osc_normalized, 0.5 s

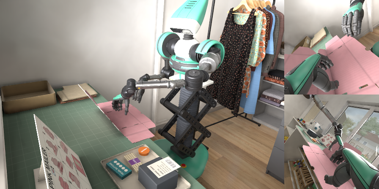R 401 -51 832, 46 40 -79, 60 52 61, 50, tips 15 15 124, 21 79 125, 4 79 125, -13 80 122, -27 82 109. L 578 60 846, 1 -1 -100, -5 100 -1, 50, tips 15 -14 125, 21 -79 126, 4 -79 125, -13 -80 122, -27 -82 109. Base. Camera 1115 1079 1440, -51 -77 -39, -84 54 3

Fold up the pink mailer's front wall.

[0.002, -0.016, -0.224, 0.000, 0.000, 0.007, -0.04, 0.000, 0.000, 0.000, 0.000, 0.000, 0.000, 0.000, 0.000, 0.000, 0.000, 0.000, 0.000, 0.000, 0.000, 0.000, -0.002, -0.002, -0.392, 0.000, 0.005, 0.012, -0.03, 0.000, 0.000, 0.000, 0.000, 0.000, 0.000, 0.000, 0.000, 0.000, 0.000, 0.000, 0.000, 0.000, 0.000, 0.000, 0.000, 0.000, 0.000]
